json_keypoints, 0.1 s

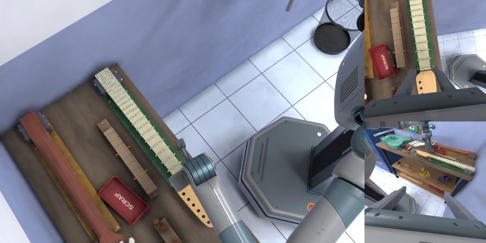R 394 -251 280, 15 73 -67, 96 -28 -9, 128. L 553 346 110, 20 -16 -97, -64 -76 0, 60. Base. Camera 496 630 1318, 8 -35 -93, -98 -22 0
{"right": {"points": [375.9, -338.8, 360.4, 322.8, -230.9, 286.9, 464.4, -271.7, 273.5]}, "left": {"points": [529.7, 365.5, 225.6, 527.6, 315.4, 109.5, 579.1, 376.5, 109.7]}, "base": [0.0, 0.0, 0.000]}

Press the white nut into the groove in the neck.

{"right": {"points": [376.2, -338.6, 360.0, 322.9, -230.6, 286.6, 464.5, -271.6, 273.0]}, "left": {"points": [502.2, 389.3, 233.2, 515.8, 325.5, 124.8, 567.3, 386.6, 124.8]}}
